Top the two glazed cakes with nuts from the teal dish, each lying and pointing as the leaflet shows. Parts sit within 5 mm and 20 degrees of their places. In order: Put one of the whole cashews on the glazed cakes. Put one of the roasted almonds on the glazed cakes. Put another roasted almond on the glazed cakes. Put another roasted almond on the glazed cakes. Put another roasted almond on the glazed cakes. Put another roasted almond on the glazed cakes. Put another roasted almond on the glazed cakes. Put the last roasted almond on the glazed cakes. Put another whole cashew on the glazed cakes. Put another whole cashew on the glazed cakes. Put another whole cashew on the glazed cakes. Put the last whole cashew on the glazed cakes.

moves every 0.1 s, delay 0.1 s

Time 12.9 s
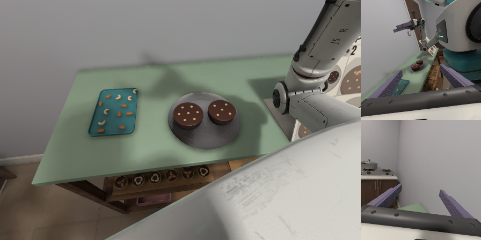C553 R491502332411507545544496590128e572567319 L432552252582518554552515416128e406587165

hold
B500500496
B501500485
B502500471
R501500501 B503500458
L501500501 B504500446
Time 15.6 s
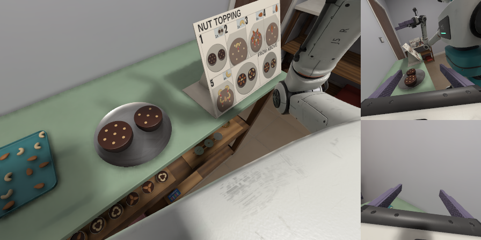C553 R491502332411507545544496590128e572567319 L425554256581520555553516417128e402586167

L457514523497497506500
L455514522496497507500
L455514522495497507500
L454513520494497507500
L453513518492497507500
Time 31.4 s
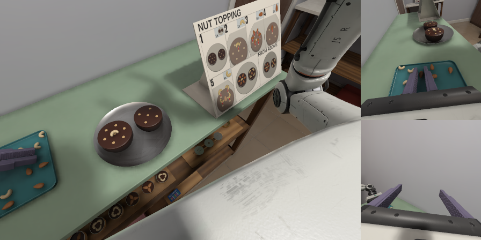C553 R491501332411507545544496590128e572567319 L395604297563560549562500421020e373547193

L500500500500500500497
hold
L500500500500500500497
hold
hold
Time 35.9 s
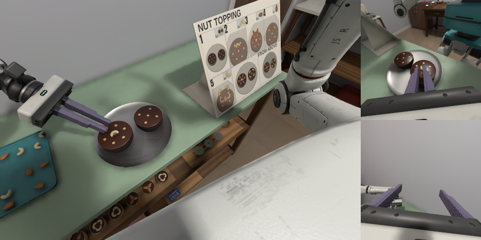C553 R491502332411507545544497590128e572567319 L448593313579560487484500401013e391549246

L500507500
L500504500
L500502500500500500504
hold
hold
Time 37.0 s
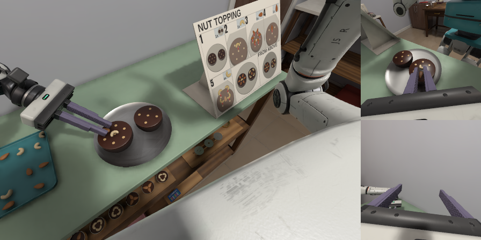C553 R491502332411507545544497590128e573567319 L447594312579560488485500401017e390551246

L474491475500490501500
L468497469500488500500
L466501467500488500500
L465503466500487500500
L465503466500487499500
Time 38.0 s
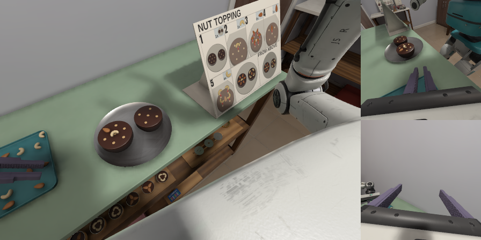C553 R491502332411507544544496590128e572567319 L415594281577560522528500404017e373545193

L490507490
L494507494499499500500
L497505497
L499503499
hold
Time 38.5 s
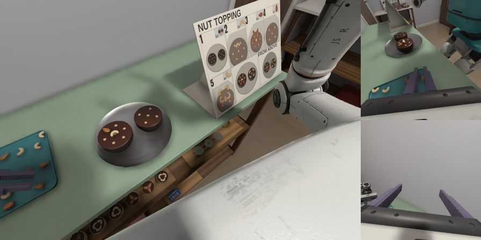C553 R491502332411507545544496590128e572567319 L411597276576560525532500405017e373544187

hold
hold
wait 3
L501506500
L501512500
L500515500500499500500
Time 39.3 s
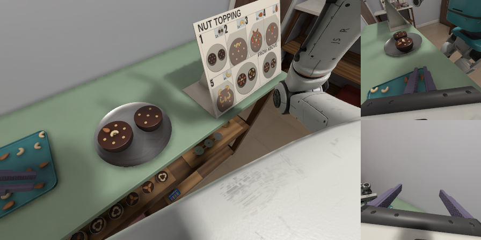C553 R491502332411507545544496590128e572567319 L411599276576560525531500405017e373544187

L499514500
L499511500e500500501
L500507500e499497503
Le500499500
L500500500
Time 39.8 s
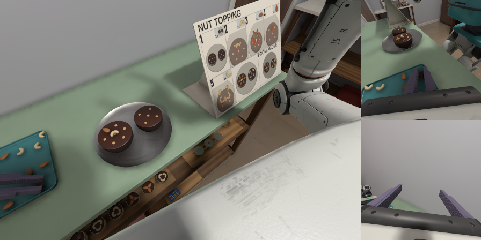C553 R491502332411507545544496590128e573567319 L411605277576560525532500405017e373545188

hold
L500500500500500500497
L500500500500500500496
hold
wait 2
L500500500500500500497
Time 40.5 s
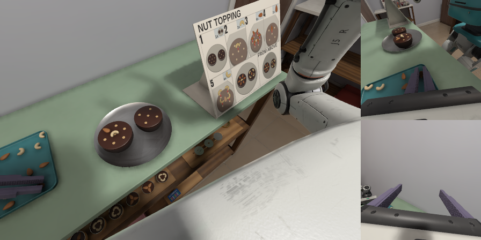C553 R491502332411507545544496590128e573567319 L411605276576560526532500405013e373545188

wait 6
L500491500
L501481501500498500500
L508471506500495500500
L517466511500492500500
L527471518500489501500
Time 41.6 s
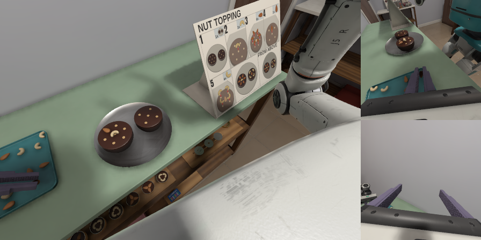C553 R491502332411507545544496590128e573567319 L412597278575560528536500407013e373543186

L535481523500486501500
L533489523500481500500
L527495519500478499500
L522498516501477499500
L520499514501478500500
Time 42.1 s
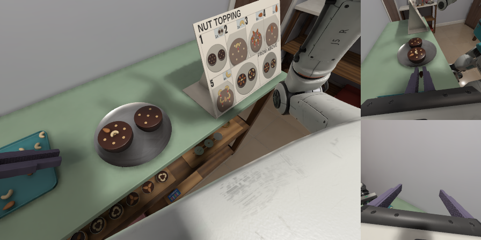C553 R491502332411507545544496590128e573567319 L429587289562562549563500422013e373540182

L518499512501481499500
L516499511501485499500
L514500509500489499500
L511501508500492499500
L508503506
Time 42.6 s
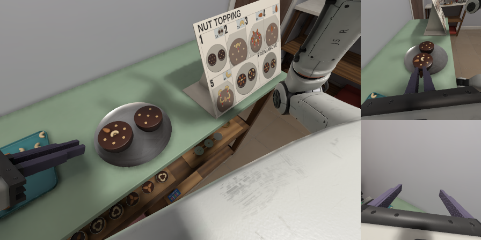C553 R491502332411507545544496590128e573567319 L438587295544560566583500444013e373541184

L505503504500498500500
hold
L501501500
hold
L500501500
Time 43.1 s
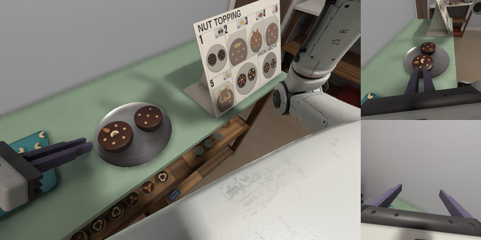C553 R491502332411507545544496590128e573567319 L441588297540560569586500450013e373543188

hold
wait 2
L502501504e499498507
L505502509
L507502513
L508503515
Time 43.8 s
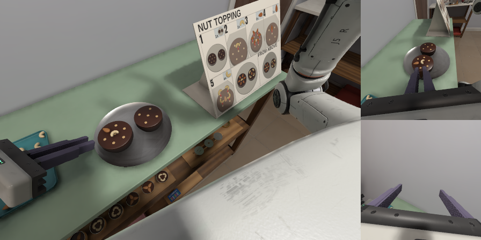C553 R491502332411507545544496590128e572567319 L442588299540560569586500450013e372543191

L509504515
L508504514
L507503512
L506504510
L503508506
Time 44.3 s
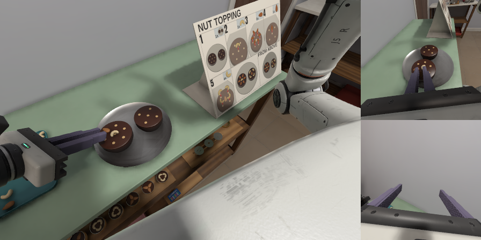C553 R491502332411507545544496589128e572567319 L446590307540560569586500450013e373548201

L501511502
L500510500
L500507500
L500504500
L500502500500500500504
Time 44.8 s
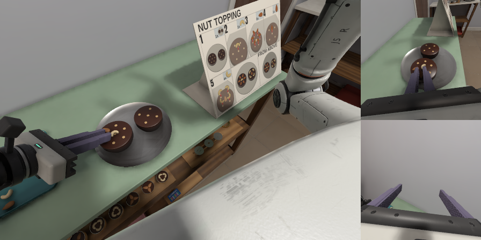C553 R491502332411507545544496590128e573567319 L447595308540560569586500450013e374551203

hold
hold
hold
hold
hold
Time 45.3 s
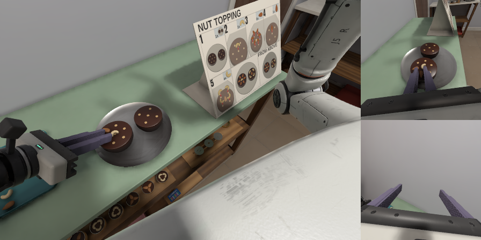C553 R491502332411507545544496590128e573567319 L447595308540560569586500450017e374551203

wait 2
L497494500500498500500
L491487501499495501500
L481487501498489501500
L472492500497482501504
L466496498496477502500
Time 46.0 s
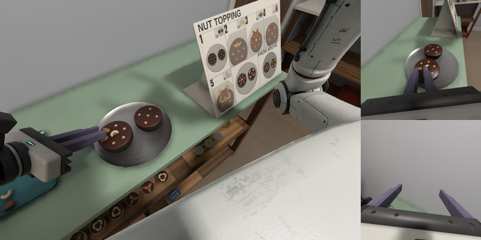C553 R491502332411507545544496590128e572567319 L443591309533562571591500458017e373549202

L463499496496475502500
L462501493496475501500e500498500
L462503490495475500500
L463503487495474500500
L465504484495474500500
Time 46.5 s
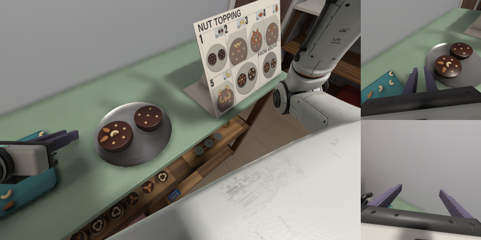C553 R491502332411507545544496590128e572567319 L423591305498568573600500503021e373549201

L467504482495475499500
L468504480494475498500
L471505479494476498500
L475505480495478498500
L480505482496482498500e500498504
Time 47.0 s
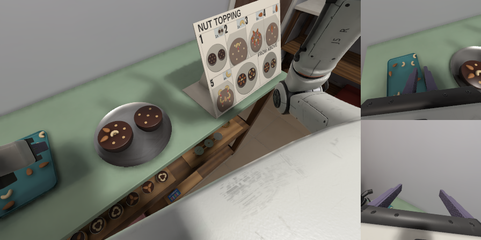C553 R491502332411507545544496590128e572567319 L404593295468575558587500549021e374550203

L484506484497486498500
L488506487498490499500
L491507490499494500500
L494506494499497500500
L497505497
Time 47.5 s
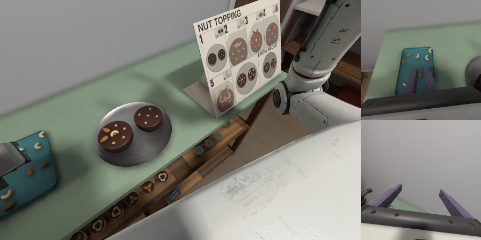C553 R491502332411507545544496590128e573567319 L396596287458578545573500569021e374550202

L499503499
hold
hold
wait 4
L500506500500499500500
L500512499
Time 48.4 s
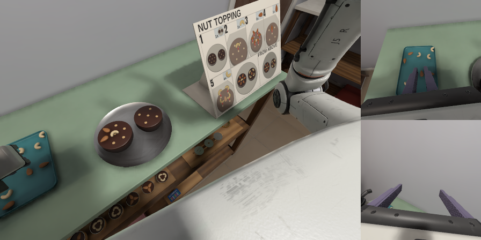C553 R491502332411507545544496590128e573567319 L395598286457579544572500569021e374550201

L500515500
L500514500
L501511500
L500506500
L500503499
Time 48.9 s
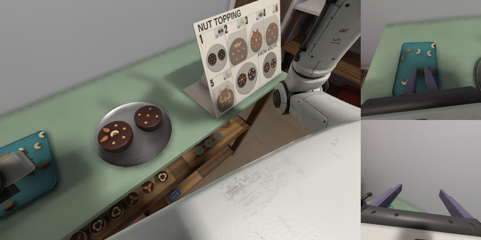C553 R491502332411507545544496590128e573567319 L395604286457579544571500570021e374553201

hold
L500500500
L500500500500500500497
hold
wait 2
L500500500500500500496
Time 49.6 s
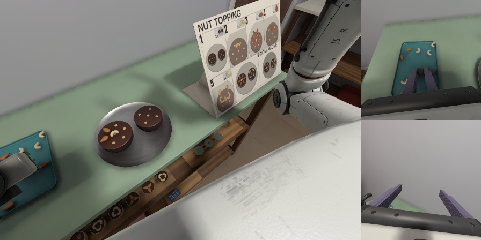C553 R491502332411507545544496590128e573567319 L395605286457579544571500570018e374553200

L500500500500500500497
hold
L500500500500500500497
hold
hold
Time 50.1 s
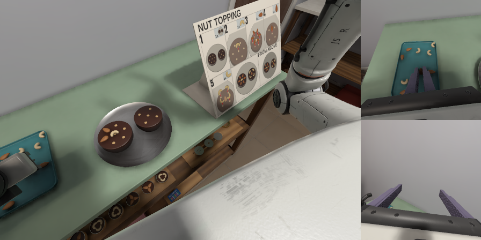C553 R491502332411507545544496590128e573567319 L395605286457579544571500570013e374553200

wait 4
L500492500
L502483501
L509474504500504500500
L519469508500509500500
L532473513500513500500
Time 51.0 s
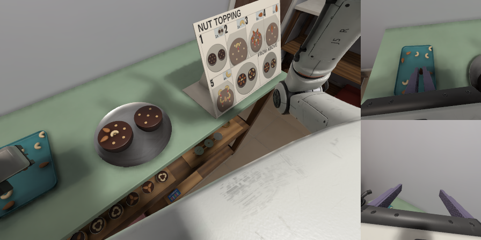C553 R491502332411507545544496590128e573567319 L398596287459579546575500567013e374551202

L542481517499515500500e503498533
L547487519499516500500
L549491520500516500500
L549495519500516500500
L549496519501516500500
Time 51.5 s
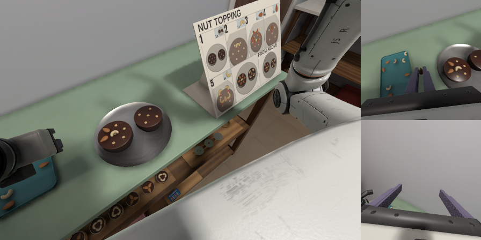C553 R491502332411507545545496589128e572567319 L423588297474579555591501542013e377551220

L547497518501515499500
L543498517501514499500
L536499514501512500500
L529500511501509500500e509499517
L521502507501506500500
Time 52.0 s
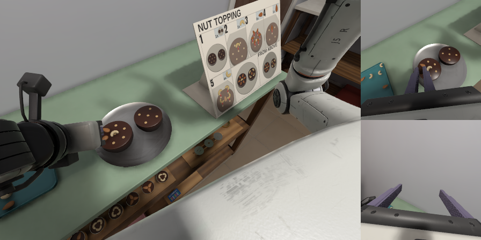C553 R491502332411507545545496589128e572567319 L444586305488578561598501519013e386554237

L514504505
L508505503500501499500
L504504502500501499500
L502502501
hold
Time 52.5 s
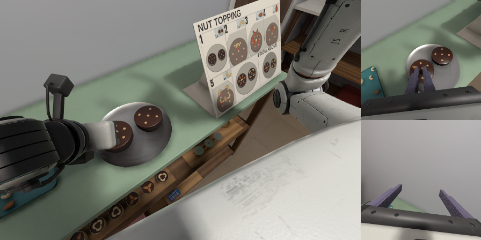C553 R491502332411507545544496590128e573567319 L452589308492578562599500513013e389555242

hold
hold
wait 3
L499502506
L498503513
L498504517
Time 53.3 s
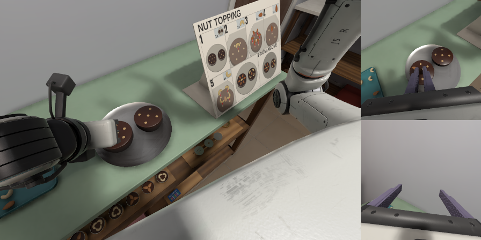C553 R491502332411507545544496590128e573567319 L452589309492578562599500513013e389555242

L498504518
L498505517
L498506514
L499509508
L499511502
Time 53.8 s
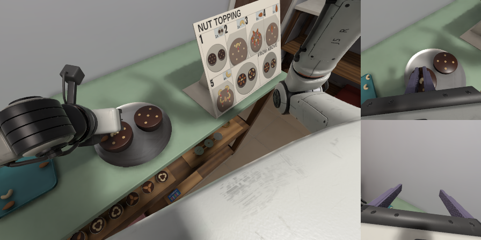C553 R491502332411507545544496590128e573567319 L450592319492578562599500513013e391556244

L500509500
L500506500
L500504500
L500502500500500500504
hold
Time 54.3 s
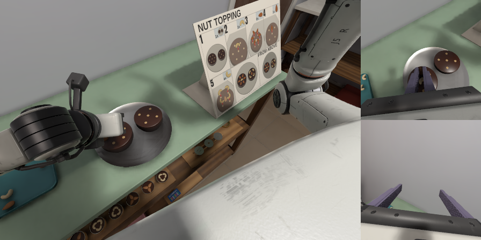C553 R491502332411507545544496590128e572567319 L450596319492578562599500513013e391558243

hold
hold
hold
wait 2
L497493498501502500500
L492486496501505500500
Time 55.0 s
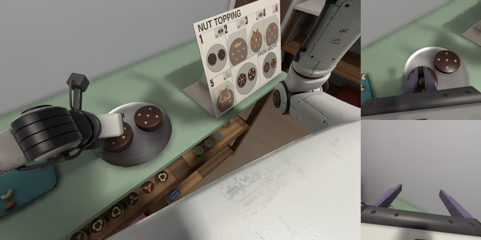C553 R491502332411507545544497590128e572567319 L450596319492578562599500513017e391558243

L485487492502512500500
L478492487503518500506
L474497484504521500500
L473500483504523499500
L473501482504523499500
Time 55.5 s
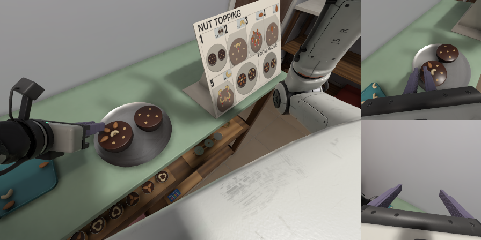C553 R491502332411507544544496590128e573567319 L441591313508575566599500487017e378553222

L473501482504523499500
L473502484503522498500
L473502485504521498500
L475502485504521497500
L475502484503521497500
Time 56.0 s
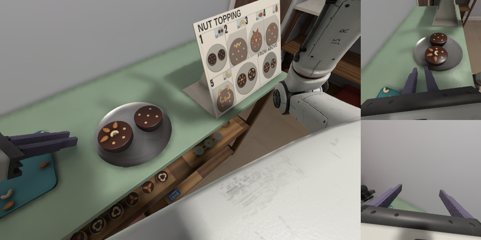C553 R491502332411507544544497590128e573567319 L424592303540569560583500444023e372544193

L475503484503522497500
L475503483504523497500
L477503485504520496500
L481503487503517497500
L486505490501513498500
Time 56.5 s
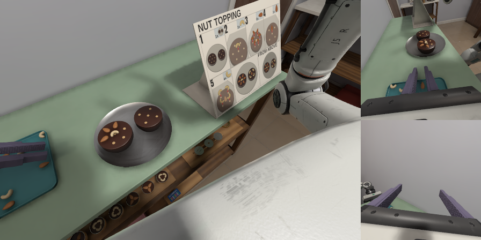C553 R491502332411507545544496590128e573567319 L410594294565562544556500417023e373545190

L488506492501509499500
L491506494501505499500
L495506497500503500500
L498505499
hold
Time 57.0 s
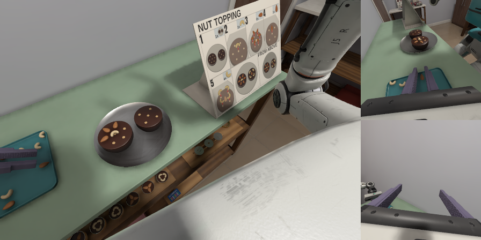C553 R491502332411507545544496590128e573567319 L405596291572560536545500411023e373548194

hold
hold
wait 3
L500506500e499497502
L499513500e500500501
L499515500
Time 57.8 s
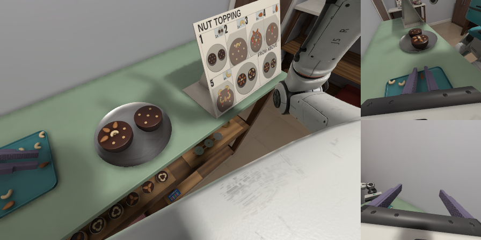C553 R491502332411507545544496590128e572567319 L405599291571560536544500410023e373548194

L500514500
L500510500
L500507500
hold
hold
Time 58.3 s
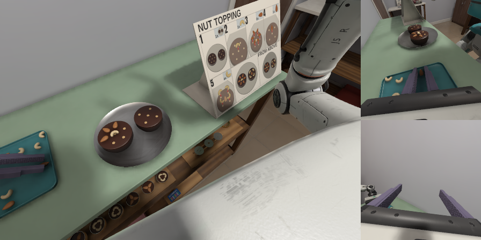C553 R491502332411507545544496590128e572567319 L404604291571560536544500410023e373550195

L500500500500500500497
hold
hold
L501500500500500500497
hold
L500500500500500500497
